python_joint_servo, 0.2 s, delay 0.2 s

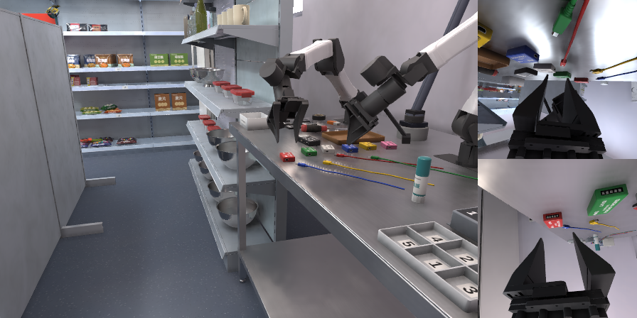R joints 34 53 50 40 57 -41, 516 86 55, 10 73 -68, -99 10 -5, 54. L joints 24 -16 144 8 76 -15, 334 146 51, 52 -49 -70, 70 71 2, 32. Camera 890 1012 304, -23 -93 -30, -97 24 -1
right.servo_j([0.587, 0.931, 0.881, 0.702, 0.990, -0.710])
right.gripper.move(0.054)
left.servo_j([0.416, -0.288, 2.521, 0.139, 1.328, -0.266])
left.gripper.move(0.032)

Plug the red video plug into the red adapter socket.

right.servo_j([0.587, 0.933, 0.877, 0.702, 0.991, -0.714])
left.servo_j([0.416, -0.277, 2.523, 0.116, 1.328, -0.264])
